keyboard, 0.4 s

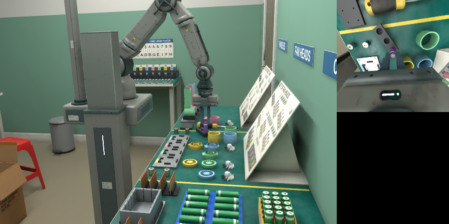R 156 410 1436, 0 100 0, 97 0 -24, 16. Base. Camera 1285, -1 24 97, 100 4 0

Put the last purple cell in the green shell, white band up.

> r12 x16
